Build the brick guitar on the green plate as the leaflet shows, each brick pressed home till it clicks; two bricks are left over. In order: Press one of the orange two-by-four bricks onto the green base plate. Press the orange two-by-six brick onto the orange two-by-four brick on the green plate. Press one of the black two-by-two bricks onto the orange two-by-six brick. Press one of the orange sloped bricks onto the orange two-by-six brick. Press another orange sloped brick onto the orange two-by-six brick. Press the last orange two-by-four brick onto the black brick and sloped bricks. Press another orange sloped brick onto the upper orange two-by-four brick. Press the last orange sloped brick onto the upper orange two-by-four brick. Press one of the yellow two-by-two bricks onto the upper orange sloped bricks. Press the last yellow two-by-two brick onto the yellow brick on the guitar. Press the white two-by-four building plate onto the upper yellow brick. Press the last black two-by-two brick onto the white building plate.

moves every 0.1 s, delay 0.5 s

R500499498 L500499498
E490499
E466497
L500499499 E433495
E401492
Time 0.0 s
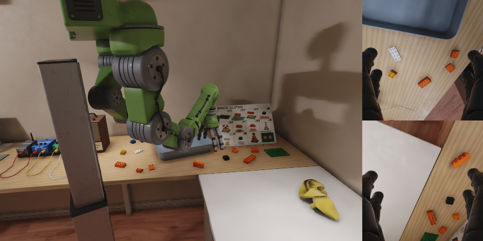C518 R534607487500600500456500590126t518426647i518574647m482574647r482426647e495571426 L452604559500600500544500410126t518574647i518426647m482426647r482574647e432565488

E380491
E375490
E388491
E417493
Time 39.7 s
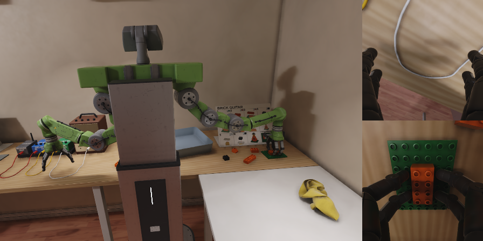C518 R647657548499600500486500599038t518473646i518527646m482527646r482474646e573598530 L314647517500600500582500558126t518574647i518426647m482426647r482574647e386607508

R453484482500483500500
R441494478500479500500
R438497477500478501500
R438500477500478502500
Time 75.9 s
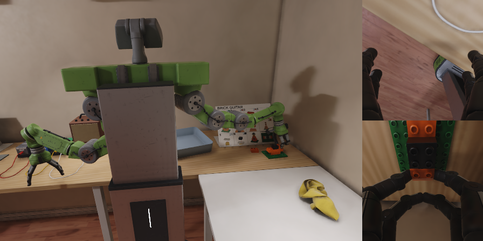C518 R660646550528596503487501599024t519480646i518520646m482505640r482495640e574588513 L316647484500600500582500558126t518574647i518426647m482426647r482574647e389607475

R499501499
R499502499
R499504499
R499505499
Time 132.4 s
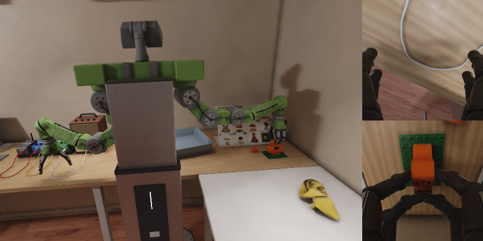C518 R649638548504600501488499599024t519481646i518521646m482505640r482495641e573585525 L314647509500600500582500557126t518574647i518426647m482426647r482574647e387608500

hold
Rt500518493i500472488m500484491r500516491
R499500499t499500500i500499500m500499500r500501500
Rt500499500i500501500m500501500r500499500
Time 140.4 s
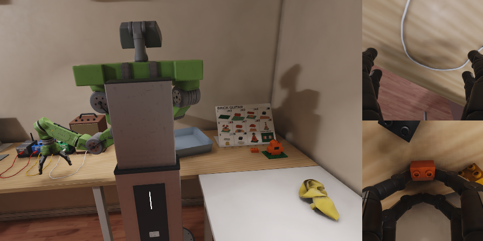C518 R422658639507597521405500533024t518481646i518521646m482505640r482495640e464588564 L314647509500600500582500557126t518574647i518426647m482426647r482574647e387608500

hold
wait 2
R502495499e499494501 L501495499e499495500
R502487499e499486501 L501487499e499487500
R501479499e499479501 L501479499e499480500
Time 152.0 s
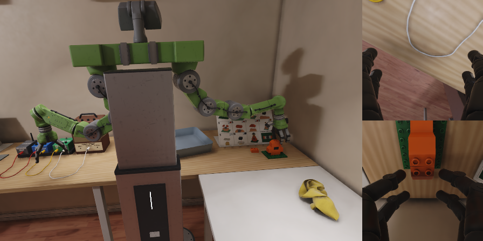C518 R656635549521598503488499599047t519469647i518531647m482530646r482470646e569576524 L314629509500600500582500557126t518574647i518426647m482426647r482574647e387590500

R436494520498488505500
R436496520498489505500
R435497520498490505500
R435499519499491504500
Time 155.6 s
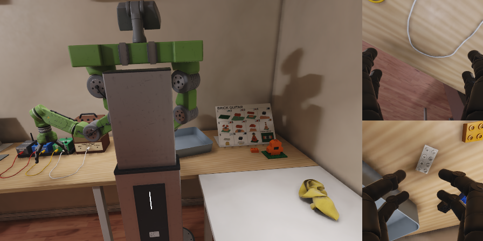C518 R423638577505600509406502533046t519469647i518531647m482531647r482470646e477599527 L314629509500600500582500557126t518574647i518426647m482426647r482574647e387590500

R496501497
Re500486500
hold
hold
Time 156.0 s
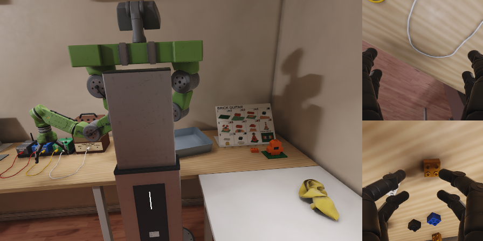C518 R397646569503600509403501523046t519469647i518531647m482531647r482470646e463595528 L314629509500600500582500557126t518574647i518426647m482426647r482574647e387590500

Re499485500
R501500500
R502500500
hold
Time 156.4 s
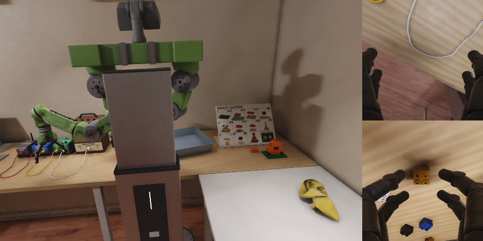C518 R393647568502600509402500521046t519469647i518531647m482531647r482470646e461595528 L314629509500600500582500557126t518574647i518426647m482426647r482574647e387590500

hold
hold
R503504508
R505509517500499500500
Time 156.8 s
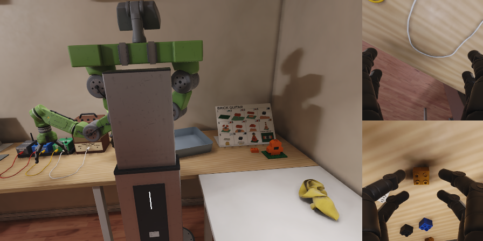C518 R393648568502600509402500521046t519469647i518531647m482531647r482470646e461595528 L314629509500600500582500557126t518574647i518426647m482426647r482574647e387590500

R506515516
R505519510
R503517504
R501513500t500503500i500497500m500497500r500502501
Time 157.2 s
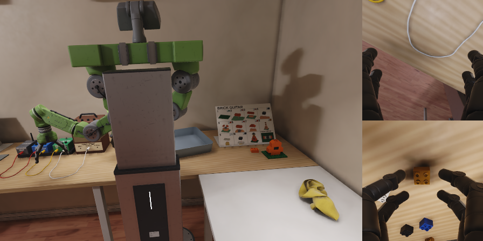C518 R394648568502600509402500521046t519469647i518531647m482531647r482470646e461595528 L314629509500600500582500557126t518574647i518426647m482426647r482574647e387590500

R501508499t500508500i500491500m500491500r500508501
R501504499t500512500i500488500m500488500r500511500
Rt500512500i500488500m500488500r500513500
Rt500503499i500495498m500495498r500506498
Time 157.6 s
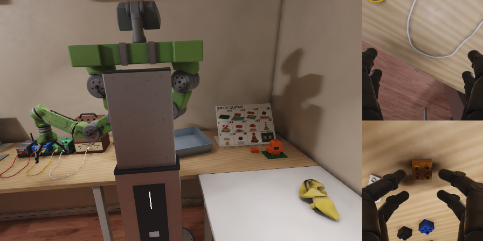C518 R395653573502600508402500520046t519469647i518531647m482531647r482470646e461595530 L314629509500600500582500557126t518574647i518426647m482426647r482574647e387590500

R501499499t499515494i500477490m500479491r500521491
Rt499527486i500460477m500465479r500535479
Rt500534481i500454471m500461474r500539474
Rm500472481r500528481
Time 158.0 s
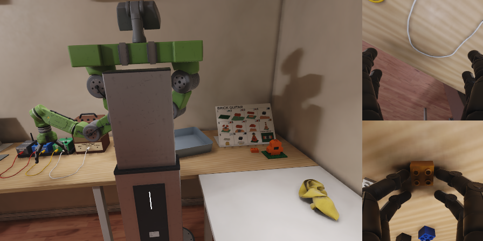C518 R395658574502600509402500520032t519476647i518524647m482524647r482475647e462596531 L314629509500600500582500557126t518574647i518426647m482426647r482574647e387590500

Rt500535481i500453471m500471481r500529481
Rt500534482
hold
hold
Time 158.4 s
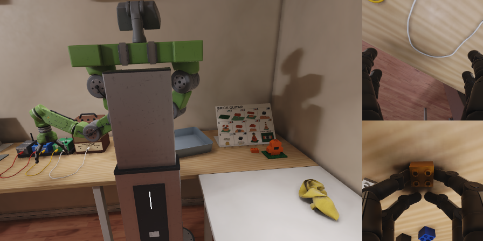C518 R395658574502600509402500520025t518479646i518521646m482505640r482494640e462596531 L314629509500600500582500557126t518574647i518426647m482426647r482574647e387590500

R503486499
R508472500500501500500
R525466502500502500500
R543467504500503499500
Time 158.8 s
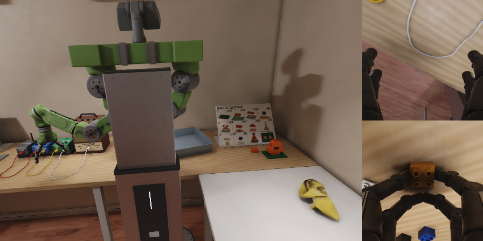C518 R395658574502600509402500520024t518480645i518521646m482505640r482495640e462596530 L314629509500600500582500557126t518574647i518426647m482426647r482574647e387590500

R555470506500505499500
R560474507500506499500
R562478506499506499500
R563481506499507499500
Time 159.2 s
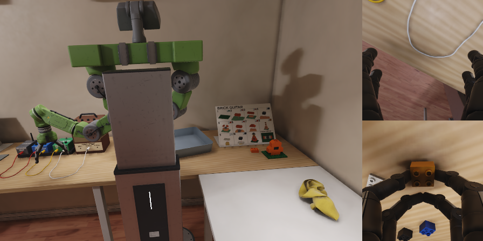C518 R397653574501600509402500521024t519480645i518521646m482505641r482495640e463596530 L314629509500600500582500557126t518574647i518426647m482426647r482574647e387590500

R564486506500509499500
R565490506500511498500
R566494506499512498500
R566497506499513498500
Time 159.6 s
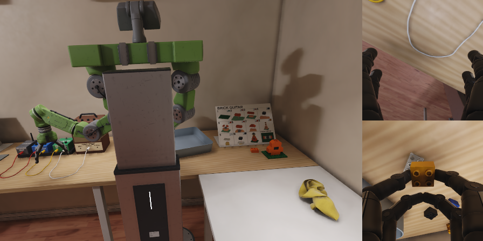C518 R414641576501600509403499526024t519480645i518521646m482505641r482495640e476600527 L314629509500600500582500557126t518574647i518426647m482426647r482574647e387590500

R567499506500514499500
R567500505500514499500
R567500505500513498500
R566499505500513498500
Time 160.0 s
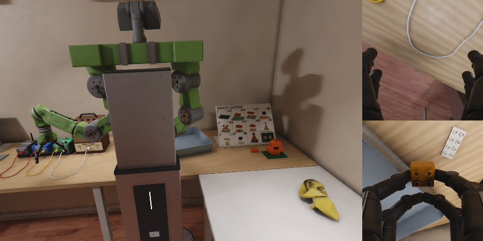C518 R444634579502600509408499539024t519481645i518521646m482505641r482495640e492601521 L314629509500600500582500557126t518574647i518426647m482426647r482574647e387590500

R566499505500513499500
R567499505500513499500
R568499504500513498500
R567499502500513498500
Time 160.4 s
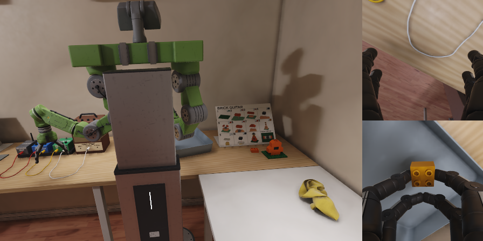C518 R472633581503600507417499556024t519481645i518521646m482505641r482495640e502601513 L314629509500600500582500557126t518574647i518426647m482426647r482574647e387590500

R566498500500513499500
R567498498500513499500
R568497495500512499500
R567496493500511498500
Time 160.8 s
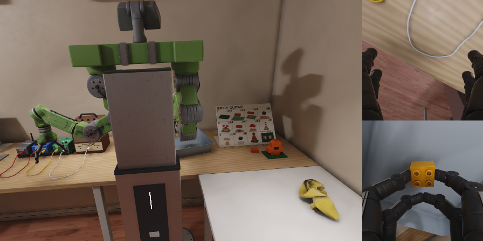C518 R500632582505600506429499570024t519481645i518521646m482505641r482495640e506601508 L314629509500600500582500557126t518574647i518426647m482426647r482574647e387590500

R566496491500511498500
R566495488500511499500
R565495486500510499500
R565494484500509499500
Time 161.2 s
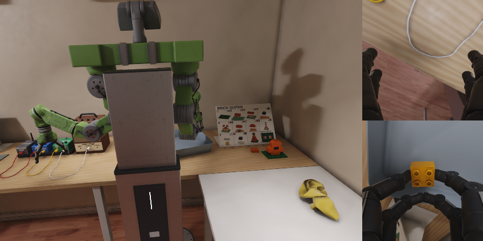C518 R528632582506600505443499582024t519481645i518521646m482505641r482495640e508600510 L314629509500600500582500557126t518574647i518426647m482426647r482574647e387590500

R564494482500509499500
R564494481500509499500
R564494481500509498500
R564493481500509498500
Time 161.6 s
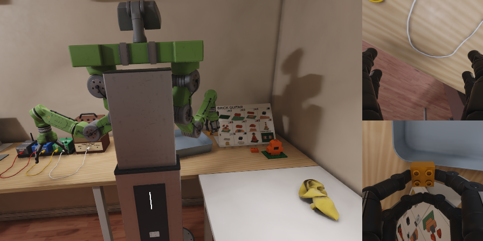C518 R552631579507600504455500589024t519481645i518521646m482505641r482495640e513598516 L314629509500600500582500557126t518574647i518426647m482426647r482574647e387590500

R564493480499509499500
R564494480500508499500
R564495480500507499500
R563496480500506499500
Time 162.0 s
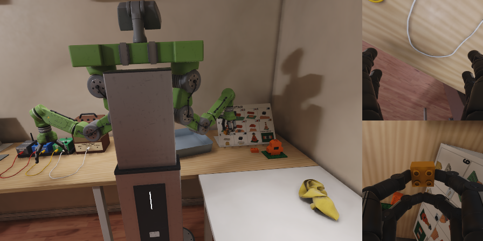C518 R578628572507600503468499595024t519481645i518521646m482505641r482495640e525596522 L314629509500600500582500557126t518574647i518426647m482426647r482574647e387590500

R563497480500505498500
R563498480500504498500
R561499481
R556501482501502498500
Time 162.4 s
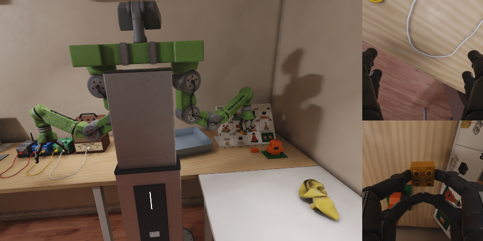C518 R605626564507600501480500598024t519481645i518521646m482505641r482495640e542591526 L314629509500600500582500557126t518574647i518426647m482426647r482574647e387590500

R538508487
R520514493
R507511497
hold
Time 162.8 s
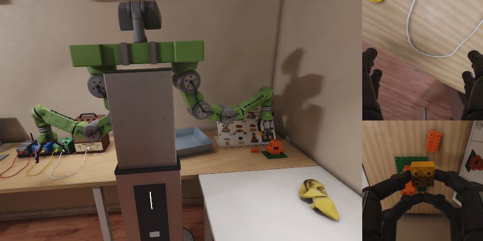C518 R632625555507600500488501599024t519481645i518521646m482505641r482495640e562582527 L314629509500600500582500557126t518574647i518426647m482426647r482574647e387590500

hold
hold
R499500499
R499501499500499500500
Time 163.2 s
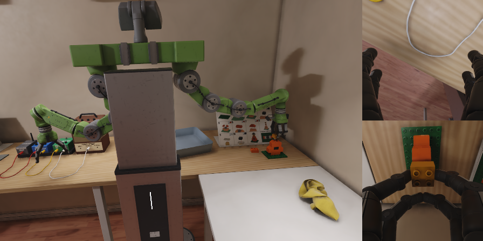C518 R651628549507600500490500600024t519481645i518521646m482505641r482495640e574573526 L315629509500600500582500557126t518574647i518426647m482426647r482574647e387590500

R499502499
R499502500
R499502500
R499501499
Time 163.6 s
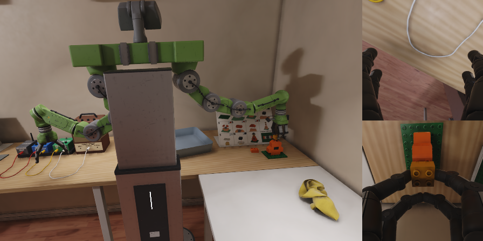C518 R653630548508600501490500600024t519481645i518521646m482505641r482495640e574573526 L314629509500600500582500557126t518574647i518426647m482426647r482574647e387590500

R499501499
hold
R499501499i499452470m500470479r500529480
R499503499
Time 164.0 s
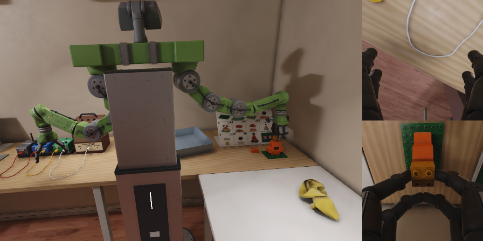C518 R653631548508600501489500599024t519481645i518521646m482505641r482495640e574574526 L314629509500600500582500557126t518574647i518426647m482426647r482574647e387590500

R499505499
R499507499
R499508499
R499509499
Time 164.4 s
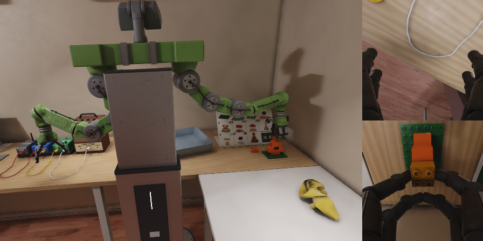C518 R652632548508600501489500599024t519481645i518521646m482505641r482495640e574574526 L314629509500600500582500557126t518574647i518426647m482426647r482574647e387590500

hold
hold
hold
hold
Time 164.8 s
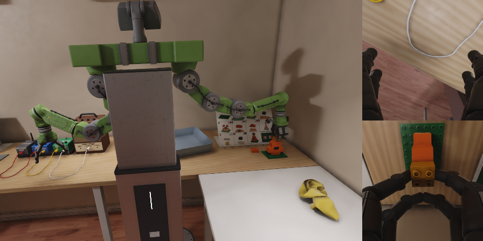C518 R653633548509600501489500599024t519481645i518521646m482505641r482495641e574574526 L314629509500600500582500557126t518574647i518426647m482426647r482574647e387590500

R499503499
R499500499
R500498500
R499497499
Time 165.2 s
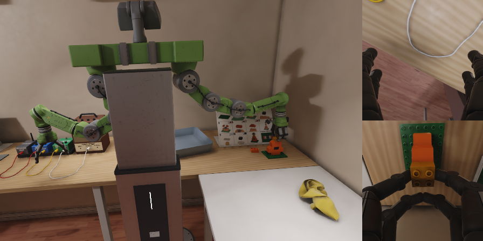C518 R652633548508600501489500599024t519481645i518521646m482505641r482495641e574574526 L314629509500600500582500557126t518574647i518426647m482426647r482574647e387590500

R499497499
hold
hold
hold
hold
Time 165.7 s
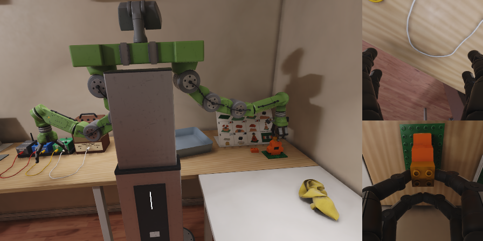C518 R653633549508600501489500599024t519481645i518521646m482505641r482495641e574574526 L314629509500600500582500557126t518574647i518426647m482426647r482574647e387590500

hold
R498498499
hold
hold
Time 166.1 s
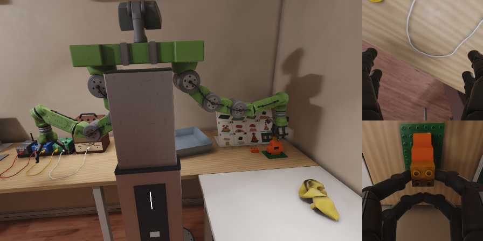C518 R653633548508600501489500599024t519481645i518521646m482505641r482495641e574574525 L314629509500600500582500557126t518574647i518426647m482426647r482574647e387590500

hold
Rt500518493i499473489m500484491r500516491
R499500499t501500500i500499500m500499500r500501500
Rt500499500i500501500m500501500r500499500
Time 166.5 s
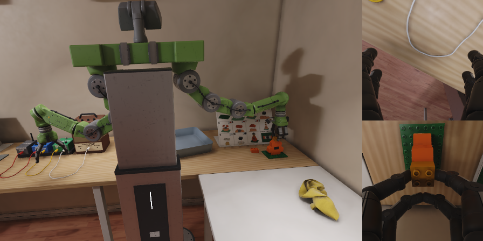C518 R652633548508600501489500599024t519481645i518521646m482505641r482495641e574574525 L314629509500600500582500557126t518574647i518426647m482426647r482574647e387590500

Rt500499500i500501500m500501500r500499500
Rt499499499i500501499m500501499r500499499
Rt500498500i500502500m500502500r500498500
Rt500491500i500508500m500515503r500485503
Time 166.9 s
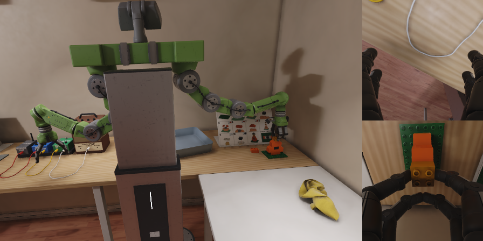C518 R652633548508600501489500599025t519480646i518521646m482505641r482495641e574574525 L314629509500600500582500557126t518574647i518426647m482426647r482574647e387590500

Rt500490500i500509500m500519504r500481504
Rt500493500i500506500m500519504r500481504
Rt500499500i500502500
R499497500t500500501m500507502r500492502
R497486500m500504501
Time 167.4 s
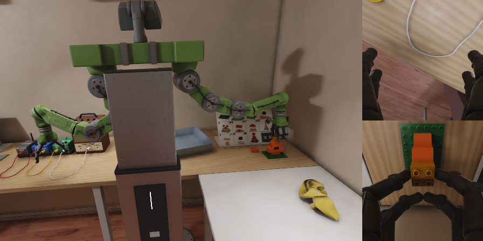C518 R652633548508600501489500599032t519477646i518525646m482508641r482492641e574575525 L314629509500600500582500557126t518574647i518426647m482426647r482574647e387590500

R493474502
R476470508500497499500m500502500
R457471514500495499500
R444477518500493500500
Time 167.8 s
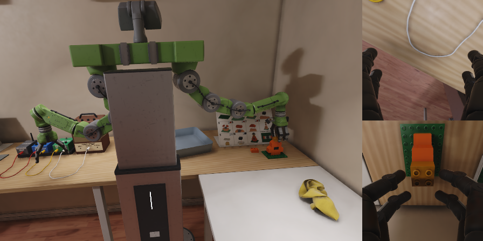C518 R652633548508600501489500599047t519469646i518532646m482528646r482472646e574575525 L314629509500600500582500557126t518574647i518426647m482426647r482574647e387590500

R440483521500492500500
R438489522500490500500
R438492522500489500500
R439496522500487499500
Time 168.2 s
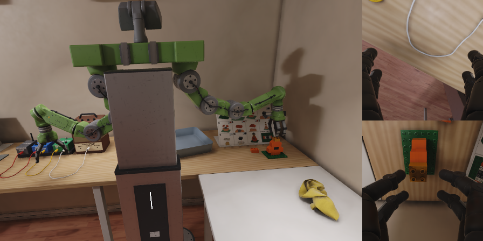C518 R646623551510600501487500599047t519468647i518531646m482531647r482469647e570576526 L315629509500600500582500557126t518574647i518426647m482426647r482574647e387590500

R438500522501485499500
R438502522501483499500
R438504521501482499500
R438505521502482499500
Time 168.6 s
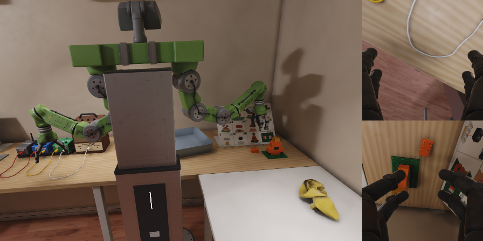C518 R624616559512599503476500597047t519468647i518531646m482532647r482469647e553585527 L314629509500600500582500557126t518574647i518426647m482426647r482574647e387590500

R438505521502482499500
R439505522502482498500
R439505522502482498500
R438506521502482499500
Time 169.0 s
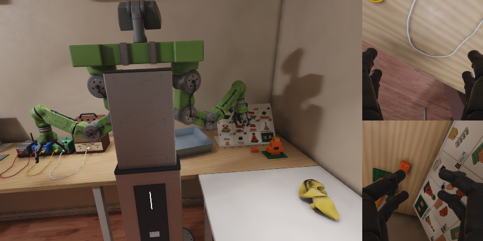C518 R595616571515599507453501588047t519468647i518531646m482532647r482469647e535590525 L314629509500600500582500557126t518574647i518426647m482426647r482574647e387590500

R438506521503482500500
R439506521503482500500
R439505521503482499500
R439506521504482499500
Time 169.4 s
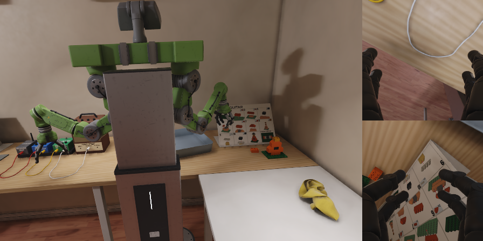C518 R569617581517598514432501573047t519468647i518531646m482532647r482469647e520595521 L314629509500600500582500557126t518574647i518426647m482426647r482574647e387590500

R439506521504483500500
R438506521504483500500
R439507520505483500500
R438507520506484500500
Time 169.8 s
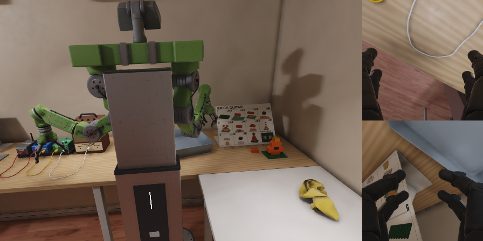C518 R543620591515597521416501554047t519468647i518531646m482532647r482469647e512600517 L314629509500600500582500557126t518574647i518426647m482426647r482574647e387590500

R439507520506484500500
R439508519506484500500
R439508519506485501500
R439508519506485501500
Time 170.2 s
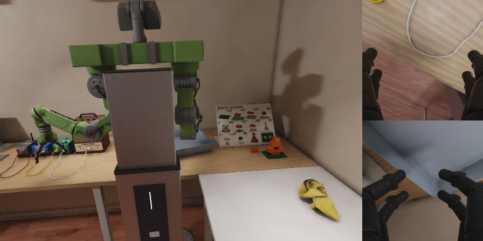C518 R517622601511595529405501531047t519468647i518531646m482532647r482469647e508603517 L314629509500600500582500557126t518574647i518426647m482426647r482574647e387590500

R439508519507485502500
R439509519507486502500
R440510518507487502500
R440511517506487502500
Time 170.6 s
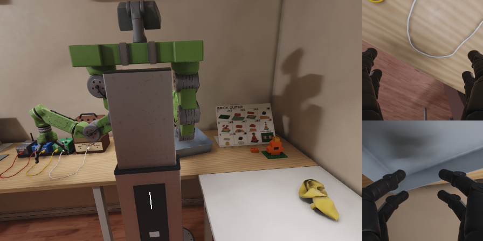C518 R492625610505592538400501509047t519468647i518531646m482532647r482469647e503606520 L314629509500600500582500557126t518574647i518426647m482426647r482574647e387590500

R441512517506488503500
R442513517506490503500
R443515515506491503500
R443517515506492503500
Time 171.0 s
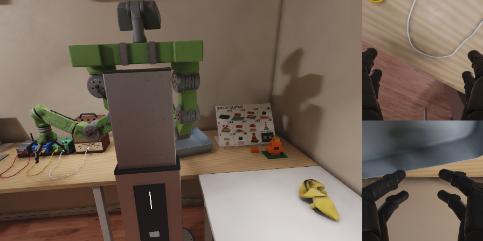C518 R466629619496589546401501489047t519468647i518531646m482532647r482469647e497607526 L314629509500600500582500557126t518574647i518426647m482426647r482574647e387590500

R444518514505494503500
R446518513505495503500
R449517512505496502500
R460514509504497502500
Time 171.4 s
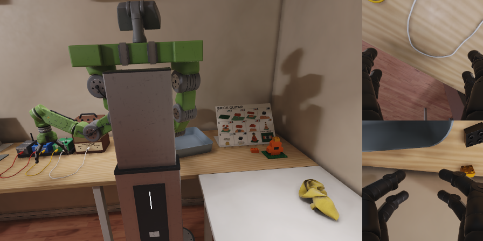C518 R440635628487585551403501474047t519468647i518531646m482532647r482469647e489605533 L314629509500600500582500557126t518574647i518426647m482426647r482574647e387590500

R472510506502498502500e484484509 Le499501500
R486505502501498502500
hold
hold
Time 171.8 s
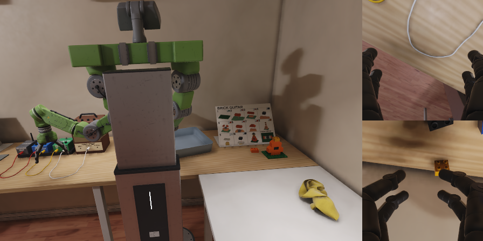C518 R417643635481581556406501466047t519468647i518531646m482532647r482469647e479601539 L314629509500600500582500557126t518574647i518426647m482426647r482574647e387590500

hold
hold
hold
R501500500
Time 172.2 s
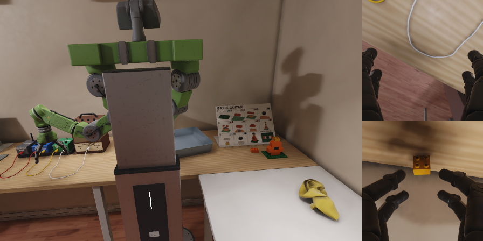C518 R406646638478579558407500464047t519468647i518531646m482532647r482469647e472595544 L314629509500600500582500557126t518574647i518426647m482426647r482574647e387590500

R502501500
hold
R502499499
hold
hold
